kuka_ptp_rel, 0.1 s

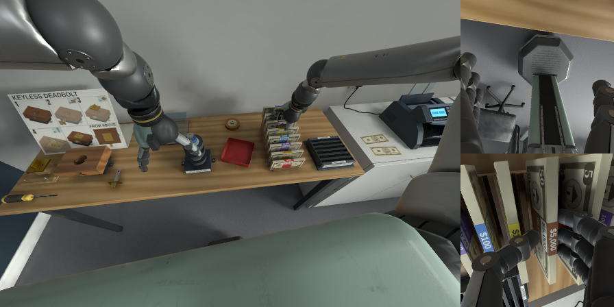R joints -61 132 40 98 -48 0 141, 620 -361 148, 33 -3 -94, 94 -5 33, 18, tips 0 -6 143, 23 29 147, 0 29 147, -23 29 147. L joints 125 31 -100 127 -79 28 -84, 396 107 313, 0 0 -100, 0 -100 0, 126, tips 0 76 145, 23 -74 147, 0 -74 147, -23 -74 147. Torso joints 760. Base. Camera 126 -14 676, 57 -10 -82, -18 -98 0

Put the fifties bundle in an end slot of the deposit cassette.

R: GRIP(1.9)
R: SET_thumb({thumb_x 0.0, thumb_y 5.0, thumb_z -3.0})
R: SET_index({index_x 0.0, index_y 3.0, index_z 1.0})
R: SET_middle({middle_x 0.0, middle_y 3.0, middle_z 1.0})
R: SET_ring({ring_x 0.0, ring_y 3.0, ring_z 1.0})
